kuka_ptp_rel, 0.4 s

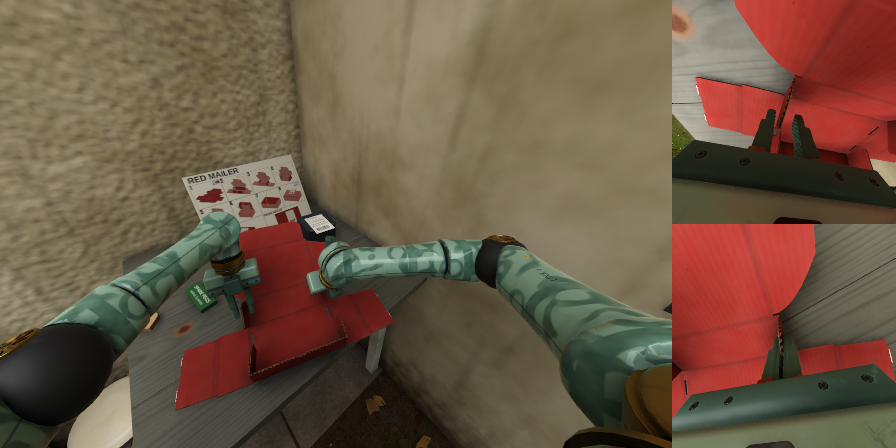R joints 73 43 -84 105 66 -85 97, 560 -193 56, 50 -1 -86, -5 -100 -2, 2. L joints 84 -8 -77 31 118 -118 76, 566 18 75, -23 0 -97, -4 -100 1, 24. Torso joints 301. Base. Head -26 34. Camera 160 -39 556, 75 -36 -56, -43 -90 0

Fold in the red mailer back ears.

R: PTP_REL {A1 -0.05, A2 0.03, A3 0.04, A4 -0.01, A5 -0.02, A6 0.05, A7 -0.06}
R: GRIP(0.0)
L: PTP_REL {A1 -0.64, A2 -3.65, A3 0.11, A4 -8.32, A5 -2.88, A6 3.23, A7 -6.27}
